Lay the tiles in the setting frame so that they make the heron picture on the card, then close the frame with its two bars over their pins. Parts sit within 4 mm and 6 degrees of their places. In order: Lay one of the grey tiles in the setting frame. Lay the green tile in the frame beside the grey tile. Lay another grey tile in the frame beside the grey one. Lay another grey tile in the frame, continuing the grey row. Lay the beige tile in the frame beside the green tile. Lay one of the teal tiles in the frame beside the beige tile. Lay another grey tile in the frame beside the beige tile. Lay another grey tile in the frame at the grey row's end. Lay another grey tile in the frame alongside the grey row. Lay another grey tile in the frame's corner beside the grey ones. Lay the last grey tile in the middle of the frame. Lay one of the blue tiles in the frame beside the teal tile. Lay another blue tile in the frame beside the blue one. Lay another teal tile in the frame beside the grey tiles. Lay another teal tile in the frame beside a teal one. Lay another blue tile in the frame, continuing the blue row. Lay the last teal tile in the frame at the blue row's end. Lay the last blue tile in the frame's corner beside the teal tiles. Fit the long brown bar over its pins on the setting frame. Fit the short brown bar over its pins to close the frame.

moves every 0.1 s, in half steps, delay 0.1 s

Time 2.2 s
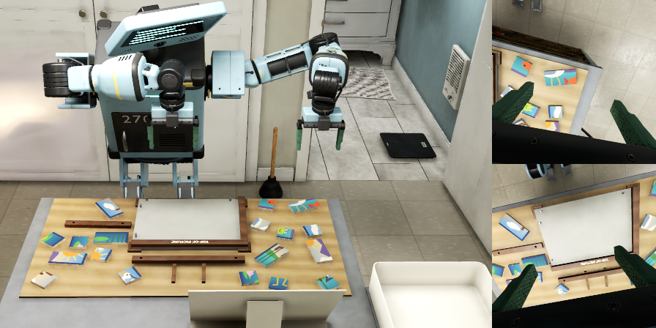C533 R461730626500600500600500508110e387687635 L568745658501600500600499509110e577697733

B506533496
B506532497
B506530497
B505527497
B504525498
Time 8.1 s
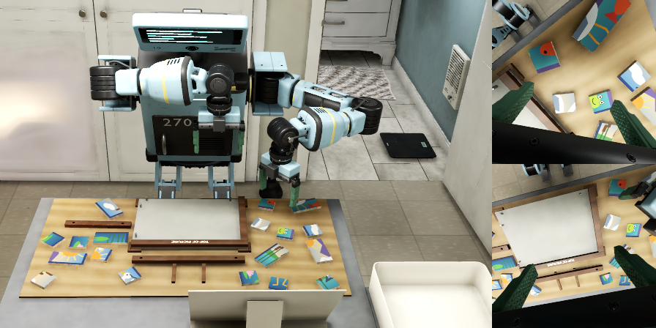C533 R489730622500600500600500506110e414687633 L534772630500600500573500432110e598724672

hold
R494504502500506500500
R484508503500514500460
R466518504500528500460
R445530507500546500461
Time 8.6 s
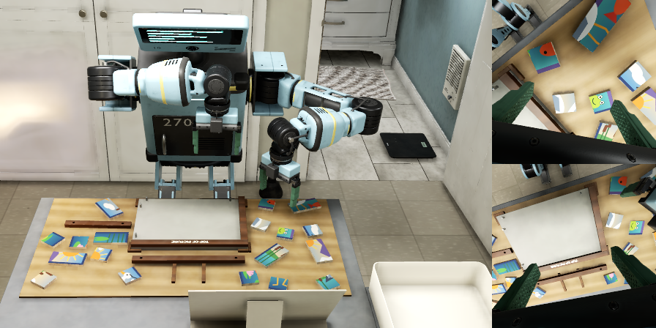C533 R484733623500600500599500490080e409687633 L535772630500600500573500432110e598724672

R425542509500564500500
R409550510500578500500
R399556512500588500500e399500510
R395558513502592500500e395500517
R393558515502592500500e398502524
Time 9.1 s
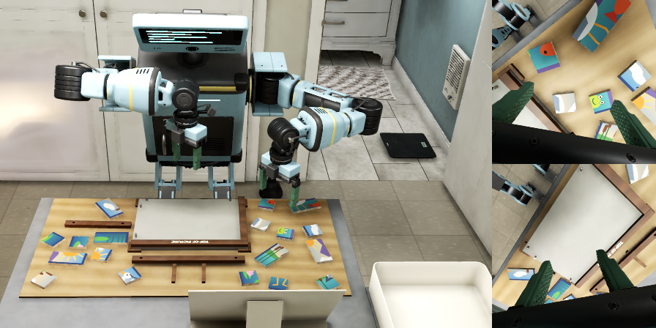C533 R458748626500600500563500423063e384688634 L534772630500600500573500432110e598724672

R393558515500594500500
R393562515500594500500
R393564513500594500500
R393566513502594500500e407524544
R395568513502592500500e413528549
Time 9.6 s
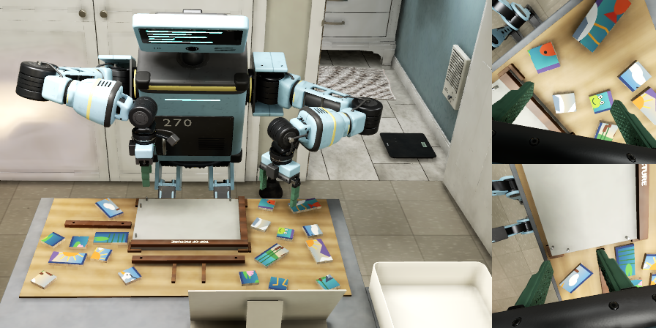C533 R428766630501600500480500402063e357693644 L534772630500600500573500432110e598724672

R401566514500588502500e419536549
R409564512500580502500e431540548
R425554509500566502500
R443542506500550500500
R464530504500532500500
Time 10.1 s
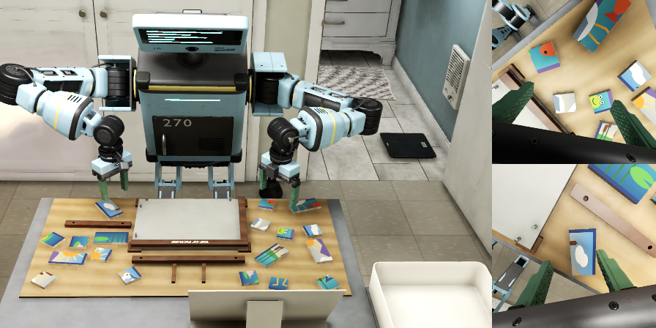C533 R409780632501600500428500430063e339703656 L534772630500600500573500432110e598724672

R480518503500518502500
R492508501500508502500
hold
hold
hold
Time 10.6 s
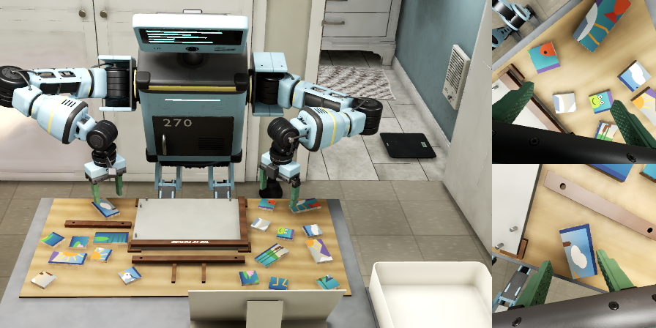C533 R406782633500600500422500437063e337705658 L534772630500600500573500432110e598724672

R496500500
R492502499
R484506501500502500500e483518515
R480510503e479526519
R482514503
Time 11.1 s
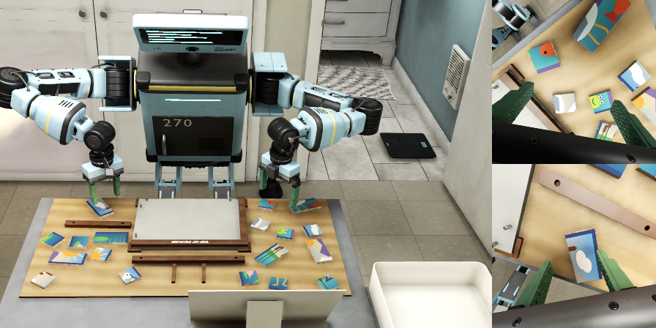C533 R402784633500600500422500438063e334708661 L534772630500600500573500432110e598724672

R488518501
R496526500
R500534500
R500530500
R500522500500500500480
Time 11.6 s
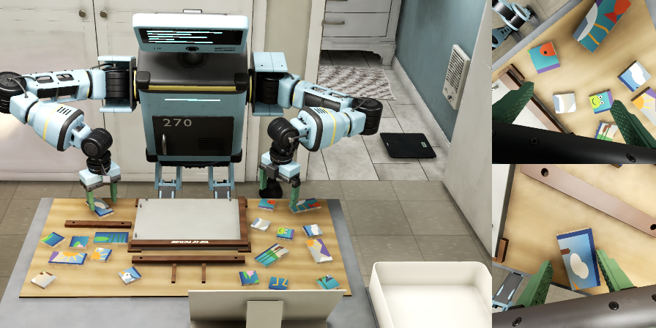C533 R401791633500600500422499437063e333712660 L534772630500600500573500432110e598724672

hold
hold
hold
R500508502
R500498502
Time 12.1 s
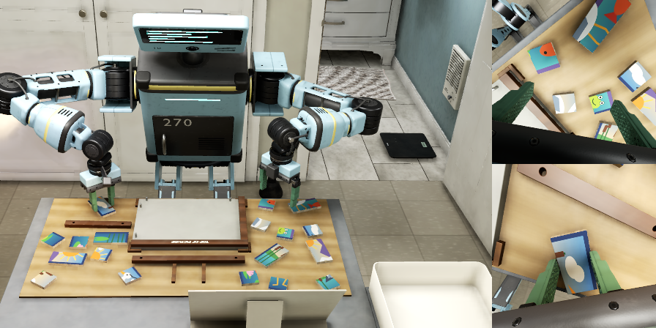C533 R401791633499600499422499438044e334712660 L535772630500600500573500432110e598724672

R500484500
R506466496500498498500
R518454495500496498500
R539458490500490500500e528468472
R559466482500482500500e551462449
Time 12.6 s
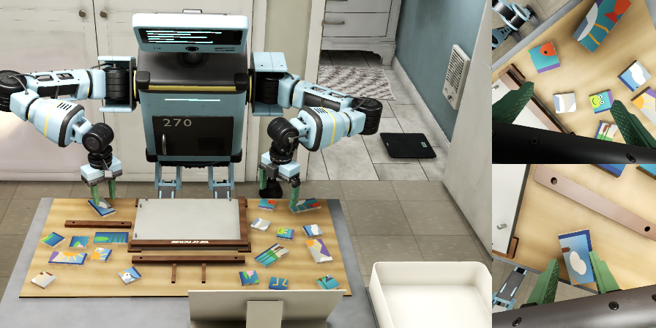C533 R407781631500600499426499433043e336707658 L534772630500600500573500432110e598724672

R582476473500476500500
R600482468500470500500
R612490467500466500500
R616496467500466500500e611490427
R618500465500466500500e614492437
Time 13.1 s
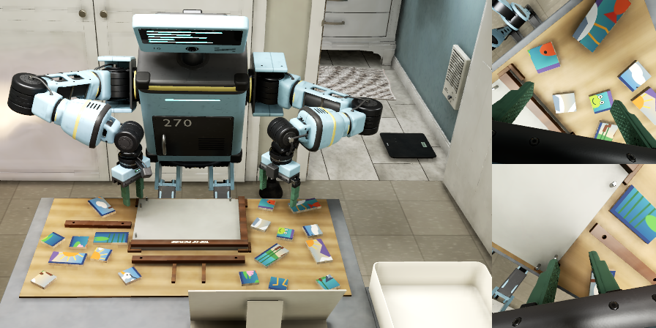C533 R433778623499600500446499416043e361701638 L534772630500600500573500432110e598724672

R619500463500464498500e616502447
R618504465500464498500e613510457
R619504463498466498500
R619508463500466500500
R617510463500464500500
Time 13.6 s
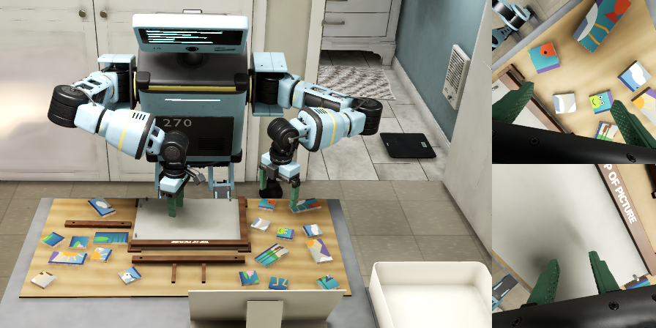C533 R469779613499600500480500402043e393704627 L534772630500600500573500432110e598724672

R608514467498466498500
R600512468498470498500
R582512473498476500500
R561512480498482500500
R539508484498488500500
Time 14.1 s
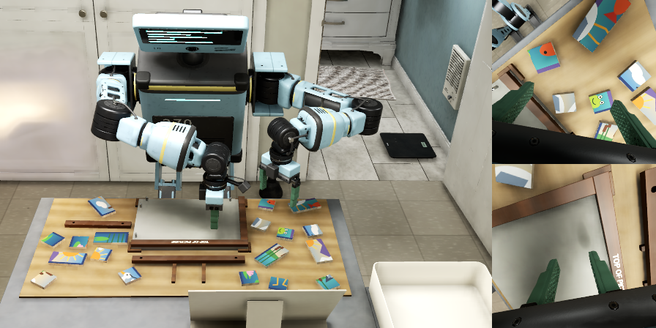C533 R492782606500600500504500400043e418712627 L535772630500600500573500432110e598724672

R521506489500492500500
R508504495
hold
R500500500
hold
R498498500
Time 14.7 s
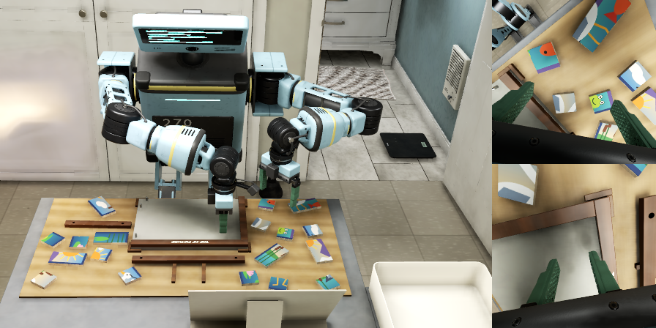C533 R494783605500600500506500400043e422714627 L534772630500600500573500432110e598724672

R492488501498502500500
R484478505500506500520
R461476512500512498500e458468495
R439482518500518500500e434470494
R414486525500524500500e414472495
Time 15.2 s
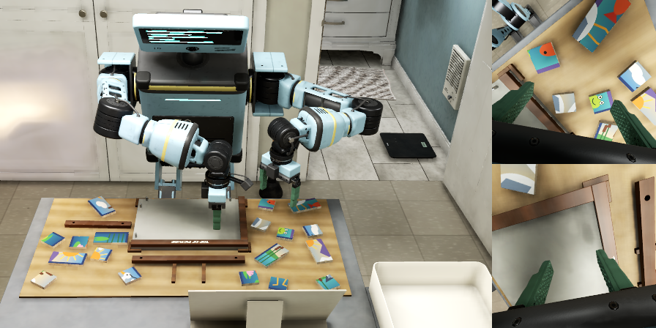C533 R483778609500600499495499400063e412708626 L535772630500600500573500432110e598724672

R398490532500528500500e398472500
R386494535500532500500e387474507
R379500537502536500500e383482515
R379500537502536500500e380482527
R377502538502536500500e384486535
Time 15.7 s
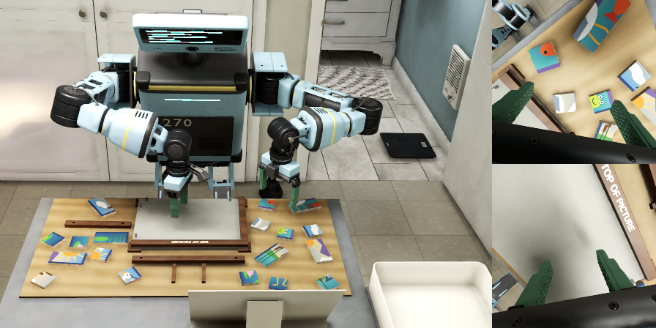C533 R455777617501600499467499406063e382702629 L534772630500600500573500432110e598724672

R377504538502536500500e383490545
R377504536500536500500
R377510538502536502500
R379510537502534502500
R386514535500532502500
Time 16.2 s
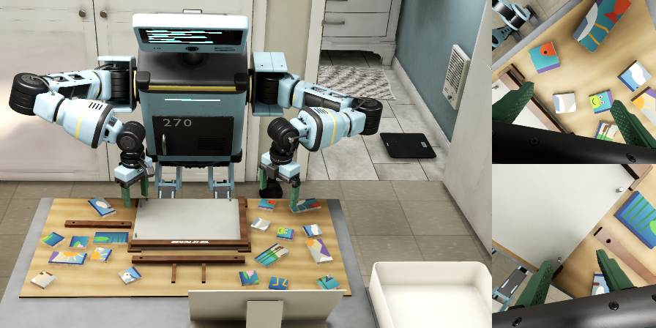C533 R419779628501600499435500424063e349703645 L534772630500600500573500432110e598724672

R396514532500530500500e413522583
R416512527500526500500
R437512520500520502500
R457510513502512502500
R476506506502506500500
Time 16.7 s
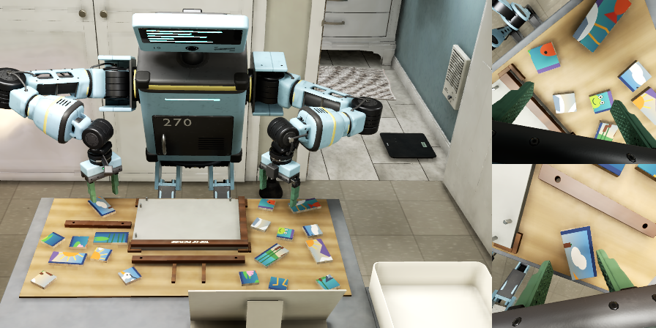C533 R401782634501600499423500437063e332709664 L534772630500600500573500432110e598724672

R490502501
R496500500500502502500
R500500500
hold
R500504500
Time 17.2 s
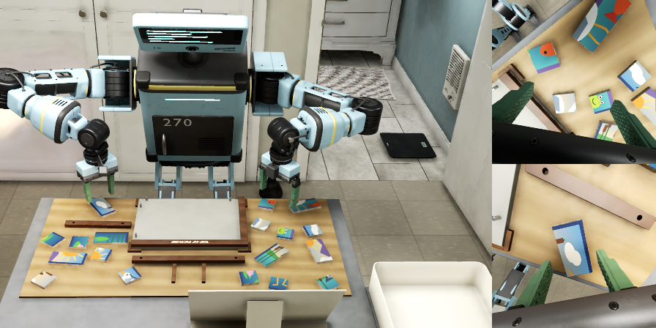C533 R400783634500600499421500438063e331710665 L535772630500600500573500432110e598724672

R500516498
R500530498
R500536500
R502534500
R502526500
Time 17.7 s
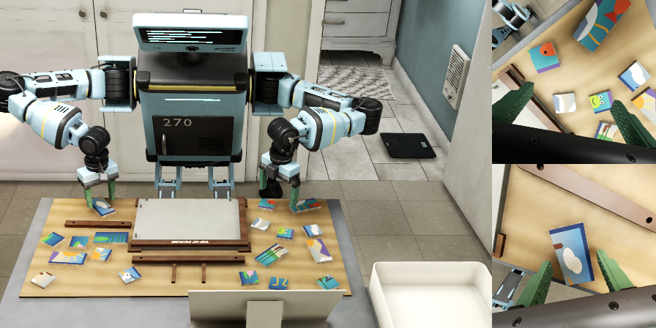C533 R400790634500600499421500438063e332712663 L534772630500600500573500432110e598724672

R500516500500500500480
R500508500
hold
hold
R500498500
R500488500
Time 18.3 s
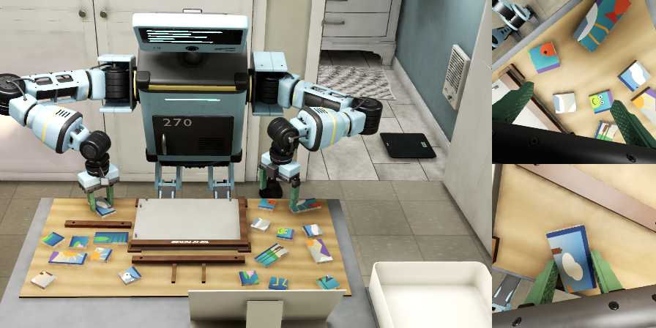C533 R400792634500600499421500438047e332713662 L534772630500600500573500432110e598724672

R500474500
R506462498500498500500
R518456495500494500500
R539460486500488500500
R559466480500482500500
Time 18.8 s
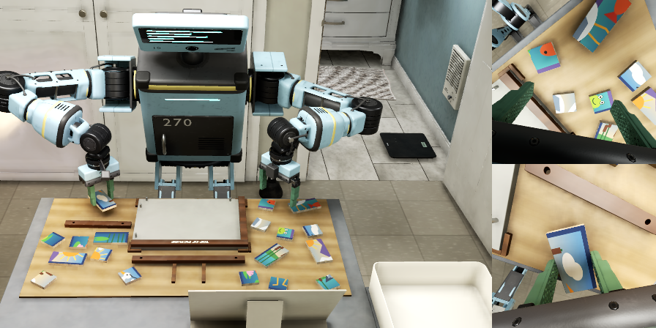C533 R404783633500600499424500434047e334709660 L534772630500600500573500432110e598724672

R584474473500476500500
R602482470500470500500e593466416
R614490467500466500500
R621494463500466500500
R621500463500466500500
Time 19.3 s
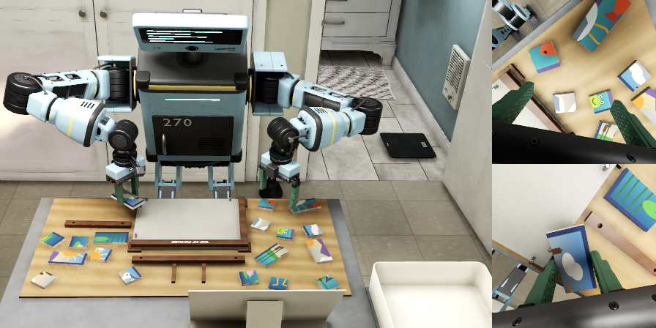C533 R429778625499600500443499418047e359703638 L535772630500600500573500432110e598724672

R621500461500464498500e614502445
R621502461500464498500e615504455
R621504463498464500500e616514465
R621508463498464500500e616520473
R619510461500466498500e615522483
